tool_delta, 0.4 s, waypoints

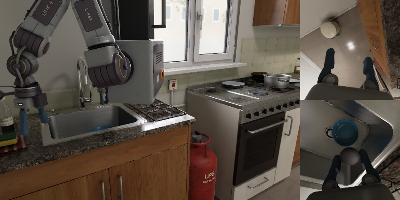R -298 371 1274, 0 100 0, 35 0 94, 44. L -349 238 575, 0 100 0, 19 0 98, 72. Base. Camera 616, -1 28 96, 100 2 0

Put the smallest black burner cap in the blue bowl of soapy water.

R502497550500500500491 L500499500500500500500 B500501501
